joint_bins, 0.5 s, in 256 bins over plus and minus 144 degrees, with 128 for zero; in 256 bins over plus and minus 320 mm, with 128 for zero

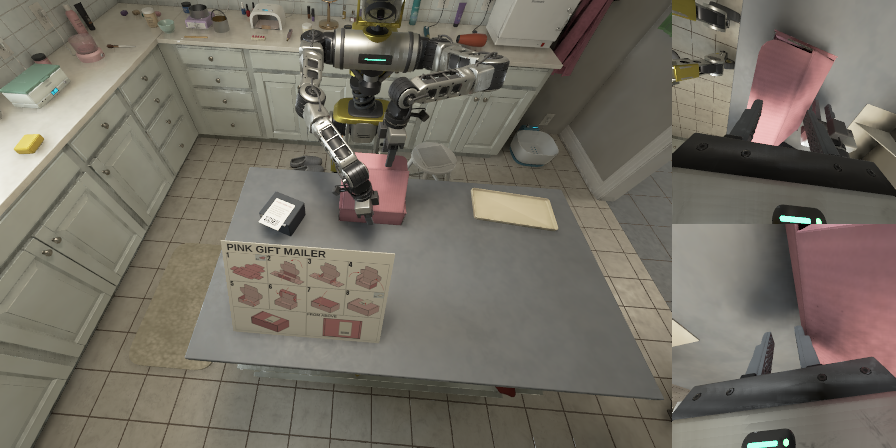R joints 86 1 -105 37 115 -66 -57, 590 10 940, 2 32 -95, -100 3 -1, 30. L joints 107 20 -97 88 105 -88 -18, 461 47 1099, 3 -2 -100, 100 9 2, 58. Torso joints 470. Base. Camera 1146 -100 1715, -56 -1 -83, -5 100 3

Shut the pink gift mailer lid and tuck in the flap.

127 129 128 130 127 129 129 69 126 124 127 125 128 129 124 134 128 128 128 128
